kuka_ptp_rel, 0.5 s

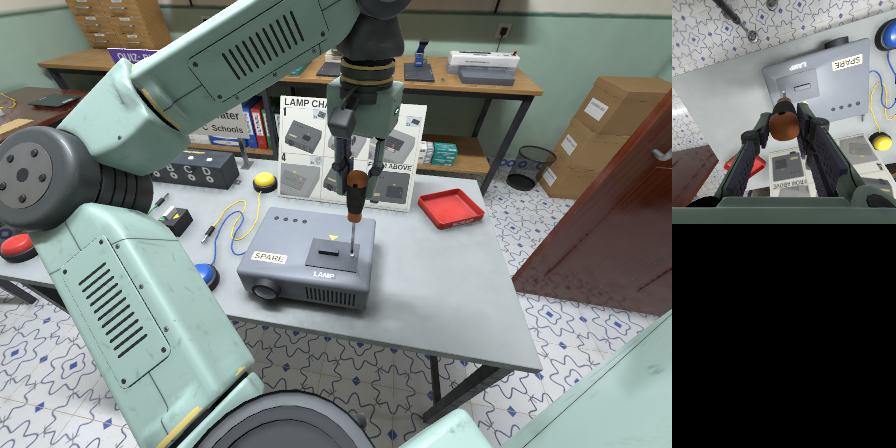R joints -23 112 56 107 57 113 133, 521 -225 291, 0 1 -100, 79 62 1, 31. Torso joints 608. Base. Head -27 45. Camera 229 -37 540, 63 -32 -71, -45 -89 0

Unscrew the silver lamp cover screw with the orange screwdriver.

PTP_REL {A1 -0.21, A2 -0.54, A3 0.17, A4 0.94, A5 0.22, A6 -0.60, A7 -0.63}
GRIP(1.3)
